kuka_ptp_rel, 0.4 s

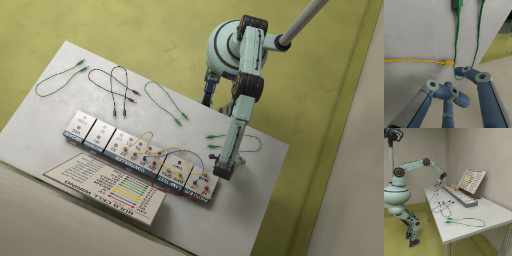R joints 7 57 64 19 82 -154, 507 13 48, -44 36 -82, -62 54 57, 33, tips 0 28 103, 20 12 147, -20 11 146. Torso joints 269. Base. Camera 871 -331 1531, -31 8 -95, -9 99 11

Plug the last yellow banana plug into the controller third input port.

PTP_REL {A1 -0.47, A2 0.41, A3 0.23, A4 -1.38, A5 -0.05, A6 -2.11}
GRIP(32.7)
